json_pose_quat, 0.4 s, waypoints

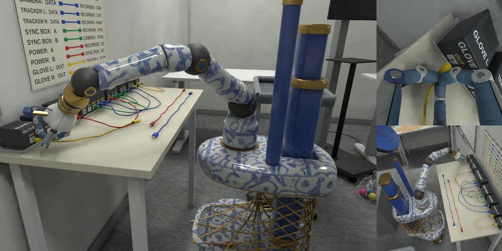R 637 417 831, 67 -5 -74, 29 -90 33, 1, tips 0 -9 133, 6 3 130, -8 6 133. Base. Camera 74 1070 1156, 18 -92 -35, -98 -19 1
{"arm": {"position": [0.637, 0.417, 0.831], "rotation": [0.105, 0.910, 0.201, 0.347], "gripper": 0.001, "thumb": [0.000, -0.009, 0.133], "index": [0.006, 0.003, 0.130], "middle": [-0.008, 0.006, 0.133]}, "base": [0.000, 0.000, 0.000]}

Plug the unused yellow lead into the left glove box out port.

{"arm": {"position": [0.644, 0.416, 0.830], "rotation": [0.104, 0.910, 0.201, 0.348], "gripper": 0.000, "thumb": [0.000, -0.004, 0.129], "index": [0.002, 0.002, 0.128], "middle": [0.000, 0.000, 0.127]}, "base": [0.000, 0.000, -0.001]}
